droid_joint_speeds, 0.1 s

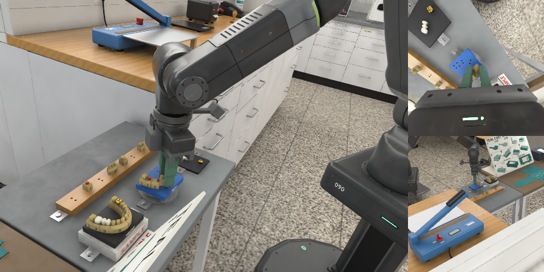R joints 16 52 75 0 54 -11, 590 -216 58, 0 0 -100, 7 100 0, 17. Torso joints 410. Camera 826 195 429, -53 -69 -49, -83 53 14

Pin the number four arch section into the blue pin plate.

[0.00, 0.02, 0.01, 0.00, -0.03, 0.00, 1.00, 0.000]
